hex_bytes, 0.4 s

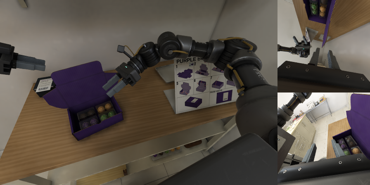R -114 328 329, -74 40 -54, -46 28 84, 51. L -356 253 384, 74 53 41, -49 0 87, 28. Base. Head -24 46. Camera 585, 0 72 69, 100 0 0

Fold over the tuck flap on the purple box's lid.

770BC75706DD3BB6C5C2185D7FD870800800800BFD800800800800800
